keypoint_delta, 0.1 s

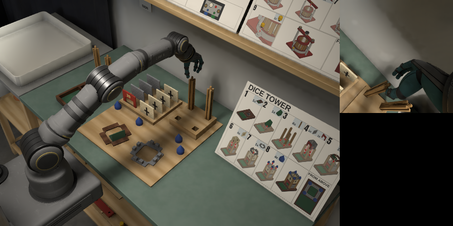R 82 899 1201, 0 100 0, 68 0 73, 36, tips 12 15 105, 20 63 106, 5 64 105. Base. Camera 1119, 0 68 73, 100 0 0

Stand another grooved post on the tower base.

R499509500506501502498501495t500504500i500496500m500496500 B500500500
